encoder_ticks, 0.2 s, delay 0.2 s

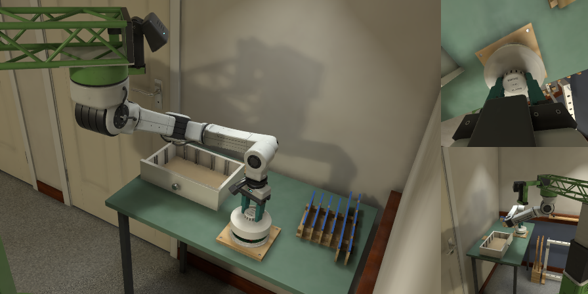R joints -50 59 87 98 -60 -96 -75, 774 -37 926, 0 0 -100, 50 -87 1, 48. Torso joints 520. Base. Camera 326 -1011 1826, 27 81 -52, 96 -28 6
1481,2720,3038,3160,1370,953,1192,48,520,0,0,2048

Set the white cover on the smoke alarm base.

1482,2709,3049,3148,1388,965,1197,33,520,0,0,2048
